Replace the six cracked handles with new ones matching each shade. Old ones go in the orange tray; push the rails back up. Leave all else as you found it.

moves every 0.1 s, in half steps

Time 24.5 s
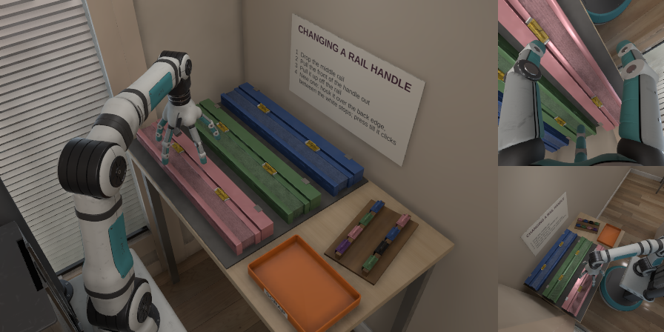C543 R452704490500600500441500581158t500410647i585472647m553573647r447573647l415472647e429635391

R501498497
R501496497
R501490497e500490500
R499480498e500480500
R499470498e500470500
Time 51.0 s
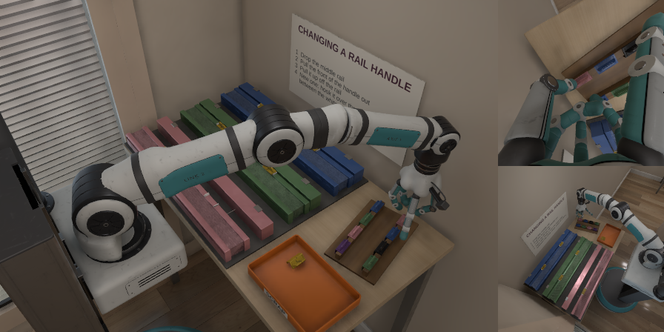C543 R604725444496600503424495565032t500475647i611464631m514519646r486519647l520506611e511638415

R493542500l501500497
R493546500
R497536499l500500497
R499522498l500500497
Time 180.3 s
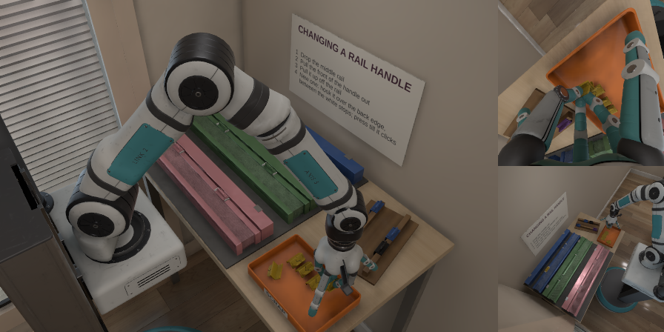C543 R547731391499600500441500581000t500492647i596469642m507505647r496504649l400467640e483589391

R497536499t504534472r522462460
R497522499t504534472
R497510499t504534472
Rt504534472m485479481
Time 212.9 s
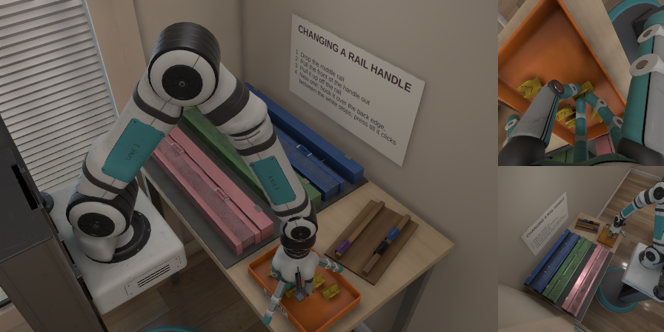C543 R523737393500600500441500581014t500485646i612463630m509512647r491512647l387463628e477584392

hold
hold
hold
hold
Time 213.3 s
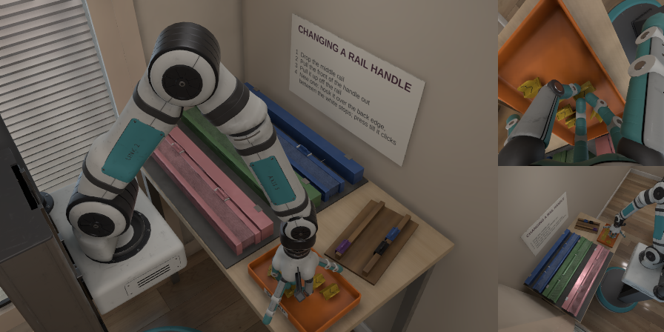C543 R523737393500600500441500581014t500485646i611464631m509512647r491512647l387463629e477584392

hold
hold
R497494499t500499500
R497474499t500496500m502503500r498503500
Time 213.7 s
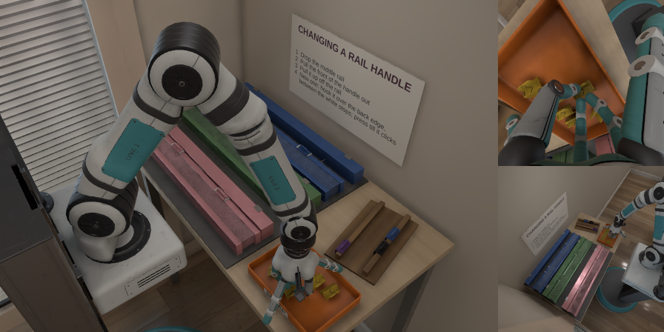C543 R523737393500600500441500581014t500485646i611464631m509512647r491512647l387463629e476584392

R503456501t500492500m504506500r496506500
R523450513500498500500t500491500m505507500r495507500
R550454529501494502500t500494500r496506500
R575462542501492502500i502499498
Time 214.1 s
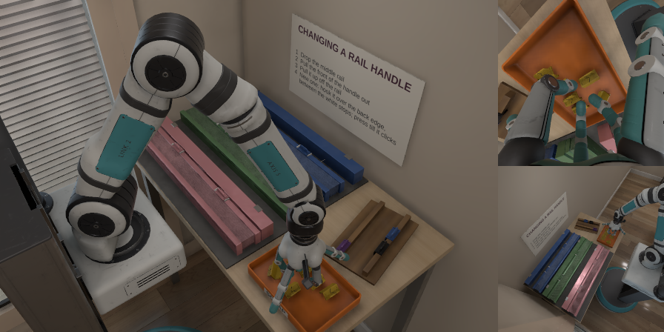C543 R529727396500600500439500579029t500476646i611464631m513518646r487518646l387463629e471581393

R588472547501492502500
R593480551501492502500
R594484553503492501500i501500499
R594488553503492501500
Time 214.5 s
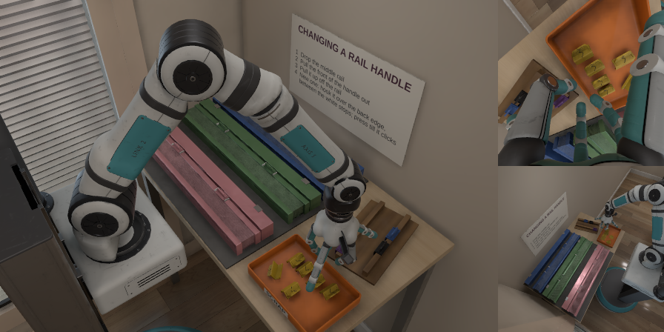C543 R549722407498600501435498576032t500476646i613463629m514519647r486520647l387463629e480586398

R594490553503492501500
R594494553503492501500
R594496553503492501500
R594500553503492501500
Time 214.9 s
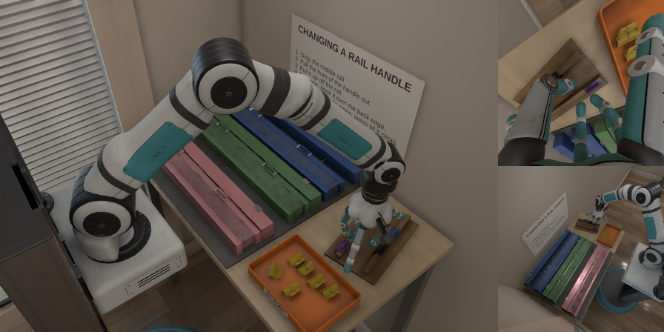C543 R570721419496600502430496571032t500476646i611464631m514519647r486520647l387463629e492597403

R593502551502492499500i502499498
R587506548502490499500
R575508542502492499500
R554510531502494499500
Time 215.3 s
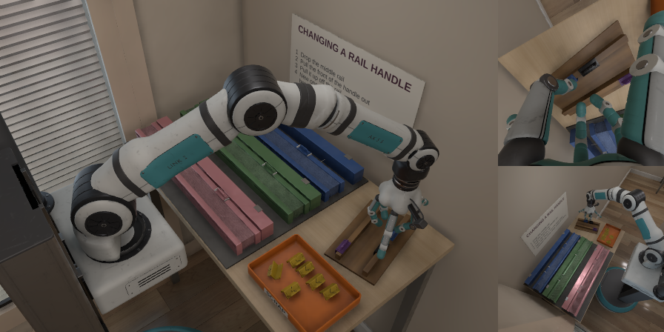C543 R587723428495600502426495567032t500476646i612463630m514519647r486520647l387463629e503614408

R534508519502496499500
R514504507
R504500502
R500498500
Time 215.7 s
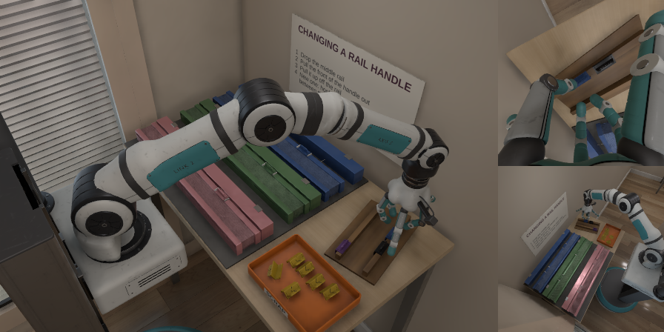C543 R593724432495600503424495565032t500476646i613463629m514519647r486520647l387463629e505619410

hold
hold
R497522499t500503500m498497500r502497500
R498544501500498500500t500504500m497496500r503496500
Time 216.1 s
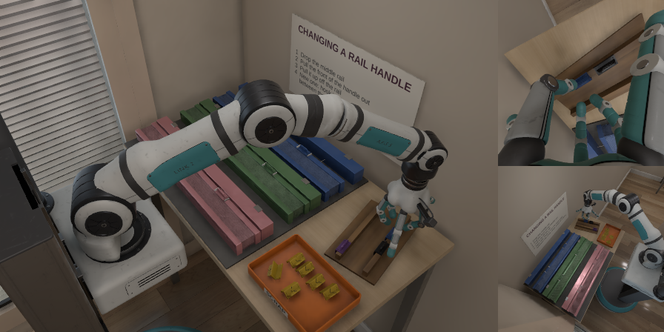C543 R593728432495600503424495565030t500477646i613463629m513518647r487519647l387463629e506620410

R498548501t500504500m497496500r503496500
R500534500t500504500m497496500r503496500
R499520498t500504500m497496500r503496500
R499512498t500504500m497495500r503496500
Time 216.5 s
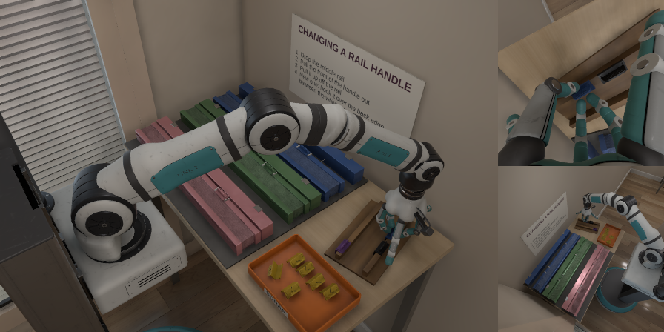C543 R594735433495600503424495565019t500482646i613463629m510514647r490514647l387463629e508625410

Rt500505500m497495500r503495500
R497500499t500505500m497495499r503495499
Rt500505500m496495499r503495499
Rt500505500m496495500r503496500
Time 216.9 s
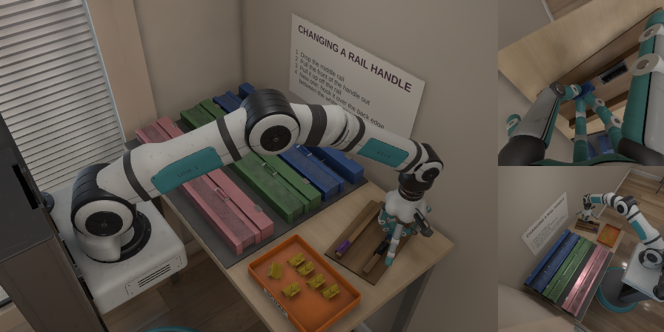C543 R594735433495600503424495565007t500488647i613463629m507508647r493509646l387463629e508626410

Rt500505500r503496500
Rt500501500m495495502r504496500
Rt500500499r505494501
Rt500506496i499501501m496496495r505496496l501501501
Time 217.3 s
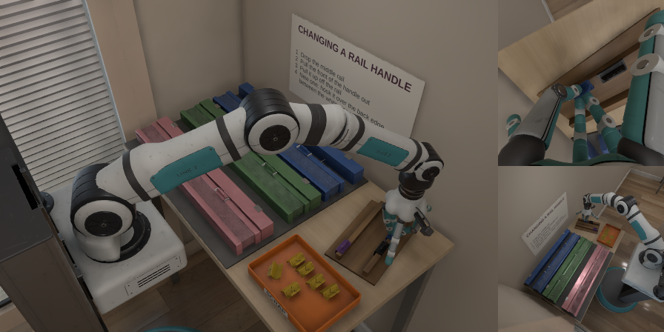C543 R593735433495600503424495565003t500488647i613463629m505505650r492506650l387463629e508625410

Rt500512493i496501504m494493491r508493492l504501503
R499504498t500515491i493502506m491490488r510491489l506502506
R497496499t500514492r509491491l506502505
R494488502t500512493i494502505l506502505
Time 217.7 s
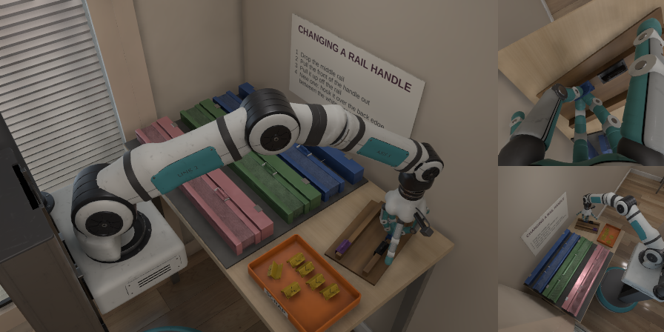C543 R594735433495600503424494565001t500492645i607465634m505506647r494507647l392465634e508626410

R494470502t500511494i494502505l506502505
R496454501i494502505l506502505
R497446499i494502504l506502504
R497452499
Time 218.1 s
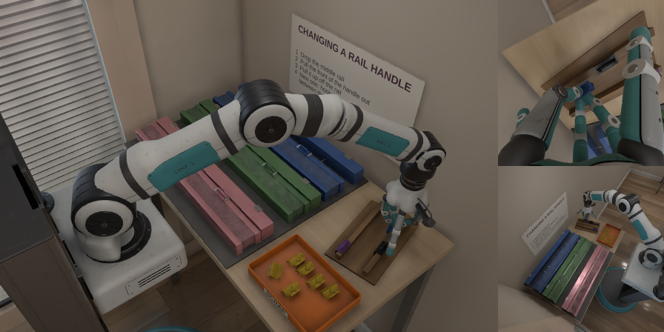C543 R593726433496600503424495565001t500492646i600467640m505506647r494507647l400468640e506620410

R499470498
Ri497501502l504501502
Rt500510494i495502503l505502503
R497498499
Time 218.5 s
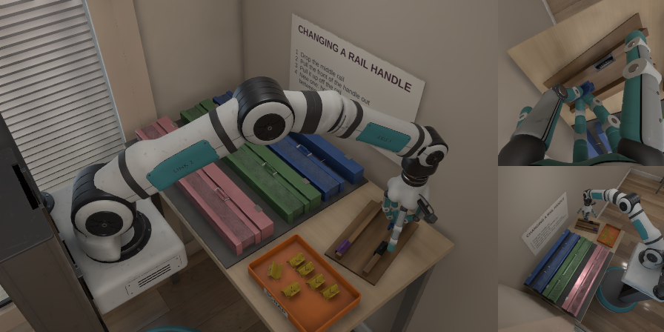C543 R593724433495600503424495565001t500492646i595469642m505506647r494507647l405469642e505619410

R495496503500502500500i498501501l505502502
R484490523500510500500i498501501
R469482544499520498500
R453480567499528498500i498501501l502501501
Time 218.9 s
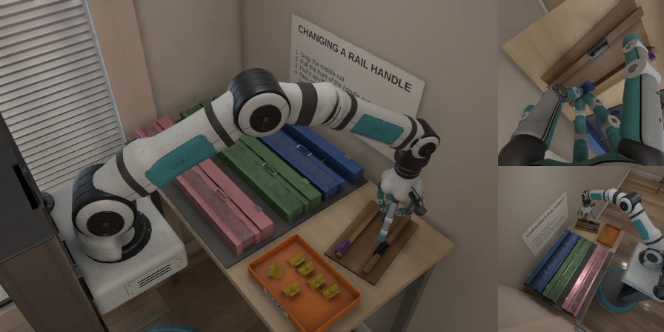C543 R590722438496600503429495570001t500492646i593470644m505506647r494507647l409471644e503616412

R444482582500532500500
R438484588500532500500
R438488588500532500500i498500501r509489491
R438490588502534499500
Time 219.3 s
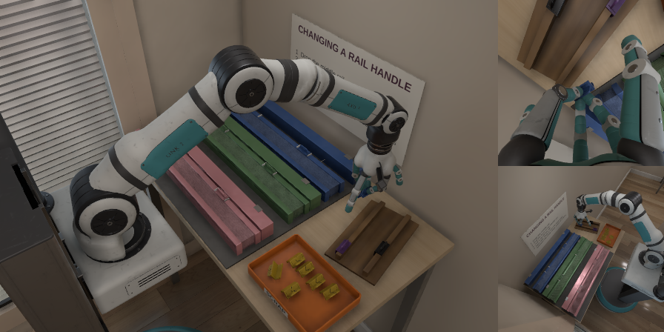C543 R576719459498600503451496587001t500492646i592470644m505506647r494507647l411471645e496608420

R439490590502534499500
R438492588500534500500
R438492588500534500500
R440494587500534500500
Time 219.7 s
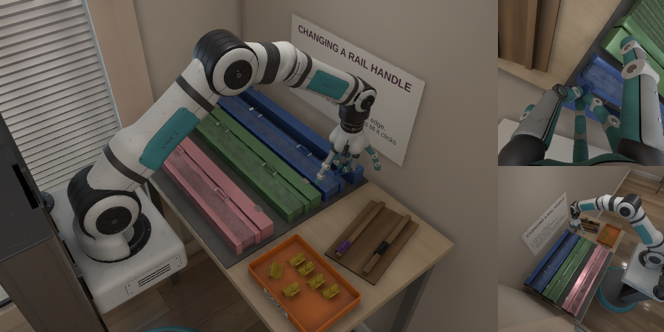C543 R564718476499600504471496596001t500492646i591470645m505506647r494507647l411471645e488604428

R440494587502534499500
R440494587502534499500
R440494587502532499500
R440498587503532501500
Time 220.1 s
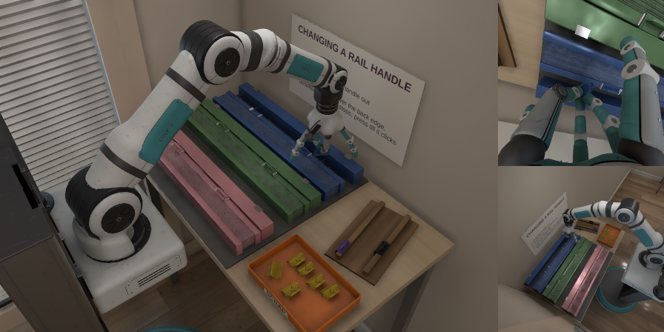C543 R550717498501600504499496600001t500492646i591470645m505506647r494507647l411471645e482604436

R440498587503534501500
R440496587503534501500t500509495m490489491r510489491
R440496587502534499500
R440498587502534499500
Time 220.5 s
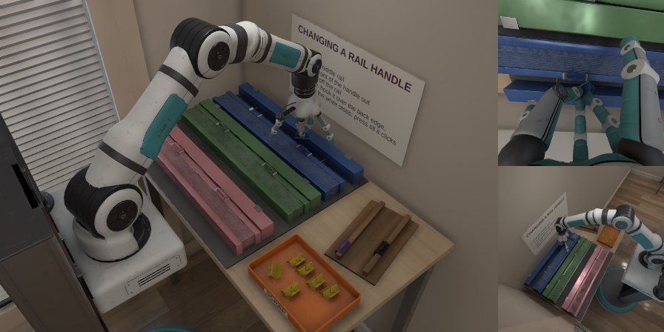C543 R538716515503600504521495598001t500492646i591470645m505506647r494507647l411471645e476606445

R440500587503534501500
R440500587503534501500
R442500586503534501500
R440500587503532501500
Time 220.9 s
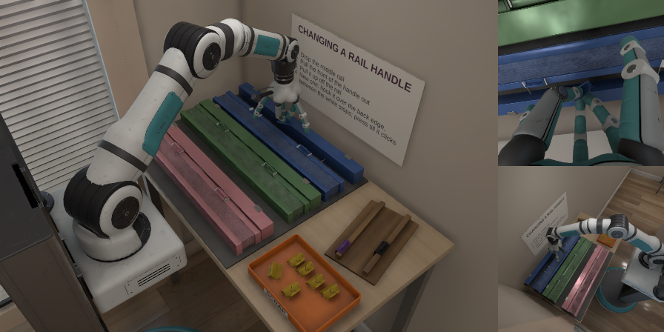C543 R524717537504600505548494587001t500492646i591470645m505506647r494507647l411471645e470612455

R440500587503532501500
R439502586503534501500
R441504584503534498500
R446506578503534498500
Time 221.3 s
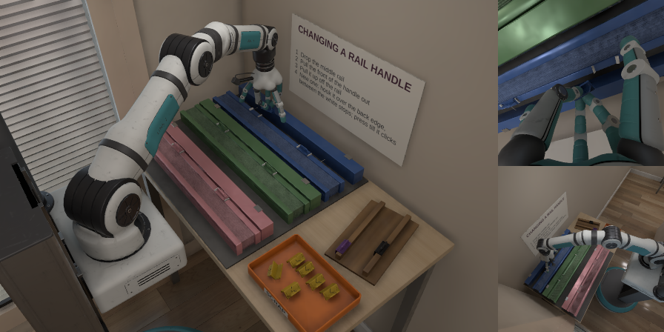C543 R511718556506600505568493573001t500492646i591470645m505506647r494507647l411471645e465623464

R452506570504532499500
R465504549504526499500
R478504529503518501500
R489500512503510501500
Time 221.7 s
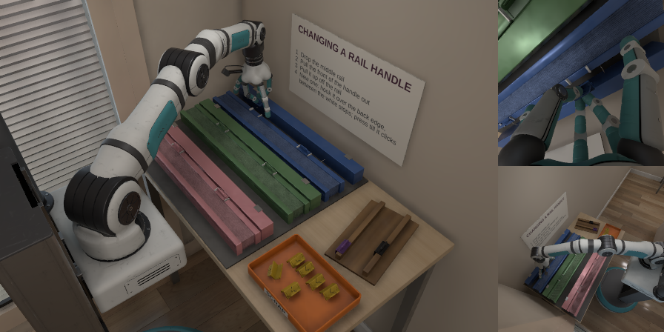C543 R504720566507600505580492559001t500492646i591470645m505506647r494507647l411471645e461635471

R495500503
hold
hold
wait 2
Rt500508495m489489490r510488490
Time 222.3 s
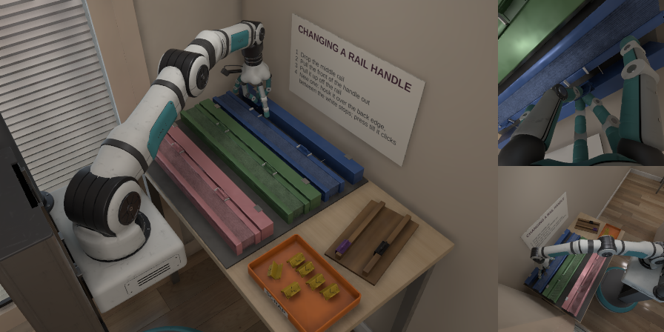C543 R504720567507600506580491559001t500492646i591470645m505506647r494507647l411471645e461635471

R501496494
R500494493
Rr509491493
R499496496
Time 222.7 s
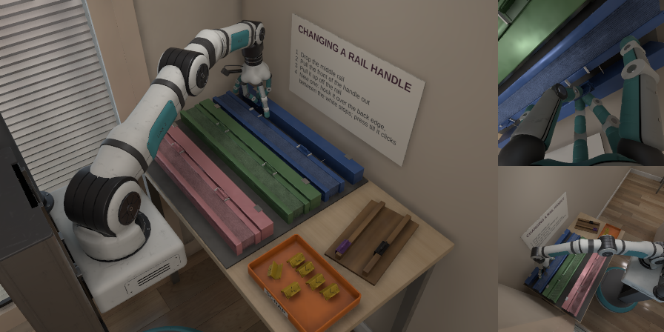C543 R504720566507600506580491559001t500491646i591470645m505506647r493506647l411471645e461634471

hold
R501500497
R499516496
R498532494
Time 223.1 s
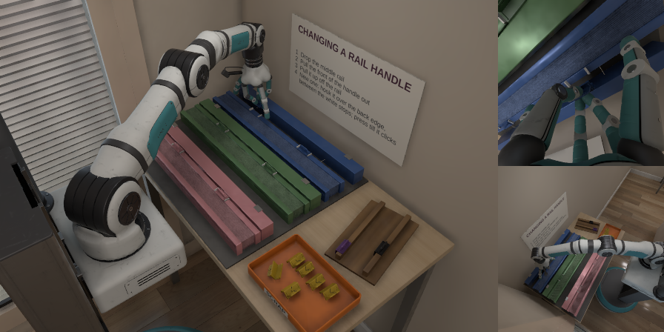C543 R504721566507600506580491559001t500491646i591470645m505506647r493506647l411471645e461635471

R498536494
R497532495
R496520493
R491510489
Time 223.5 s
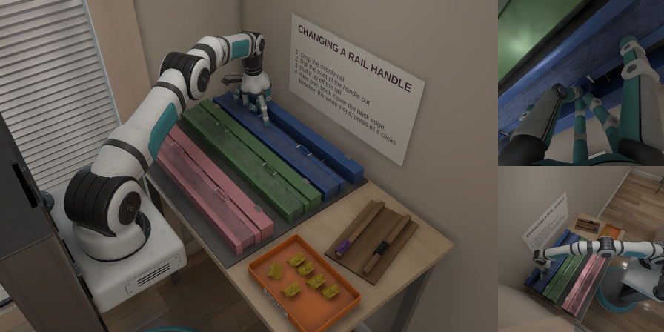C543 R503729566507600506580491559001t500491646i591470645m505506647r493506647l411471645e461638471

R487500487
R485498488
R489502490
R497508495t500509495m491489491
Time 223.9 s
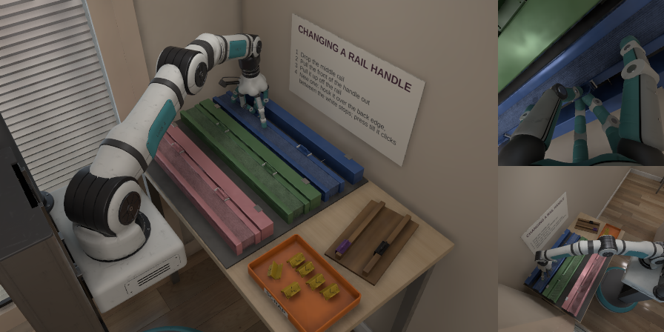C543 R501729564507600506580491559001t500491646i591470645m505506647r493506647l411471645e460634471

R497516495
R497524495
R497532495
R497540495t500512493m492490493
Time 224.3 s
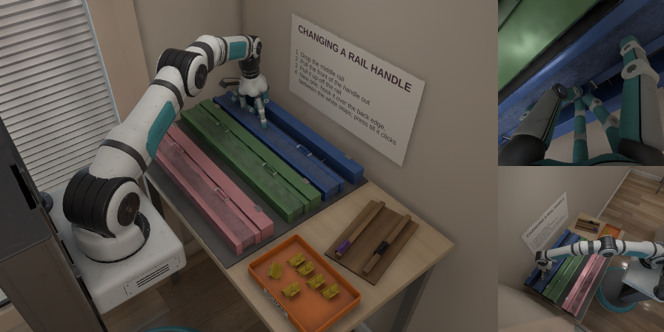C543 R502730565508599507580490559001t500491646i591470645m505506646r493506647l411471645e460635471

R497540495
hold
hold
R498522494
R499506496
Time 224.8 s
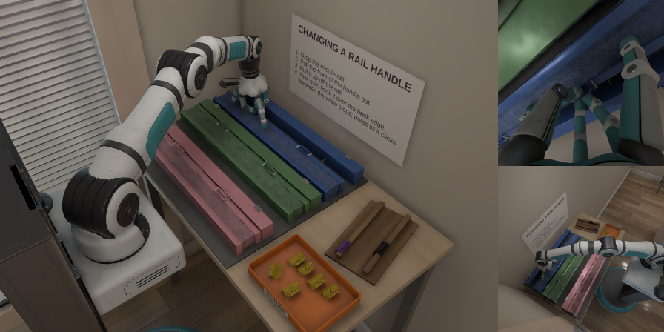C543 R502730565507599507580490559001t500492645i591470645m505506647r493506647l411471645e460635471

R499498496
R499492496
hold
R498492497
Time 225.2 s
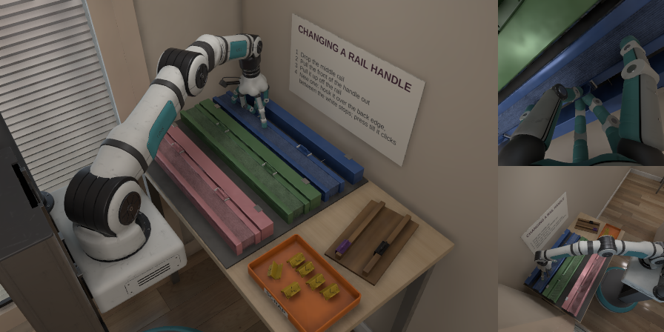C543 R502729565507600506580491559001t500492646i591470645m505507647r493507647l411471645e460635471

hold
hold
R506496501t500520486i501500499m487482485r513484486l497499499
R514500507501500497500t500530475m481474474r519476476
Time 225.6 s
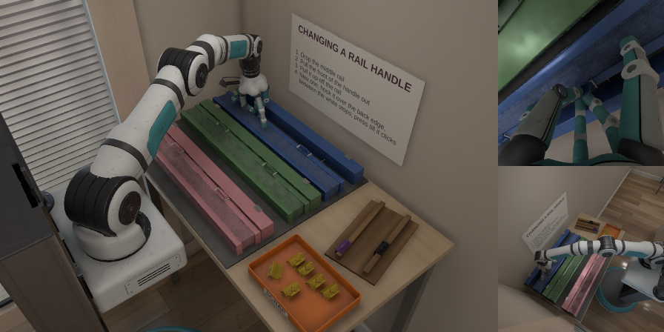C543 R502729565507600505580491559001t500491646i591470645m505506647r493506647l410471645e460635471

R524498515504500495500t500533471i500500499m480474472r520475473l499499499
R532498520506500494500i499500500m481475473r520476474l501500500
R535498520506500494500i499501501l502500501
R531498518504500495500
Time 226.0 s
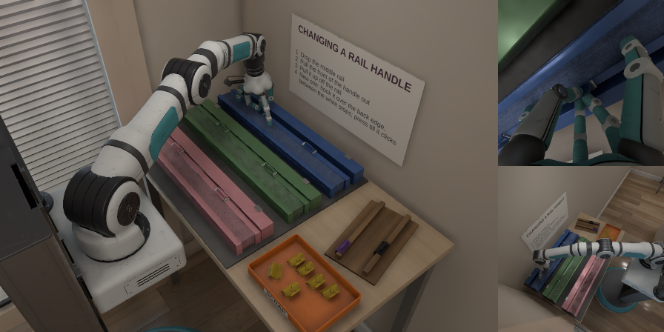C543 R506730568509599507580488559000t500492645i590470644m504505646r494505646l409471644e462643472

R523498513t500532472i499501501
R514498507503500498500
R509498503
hold
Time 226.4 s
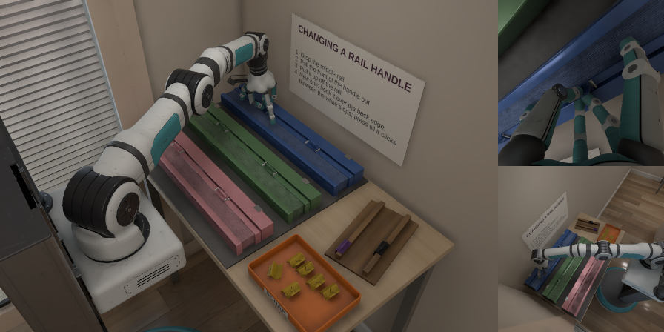C543 R509730570510599508580487559000t500492645i590471645m504505646r494505646l410471645e463650473

hold
R502498499t500526480m485480481r516481482
R497498495t500510495m494493495r506493495
Rt500499500m500499500r500499500
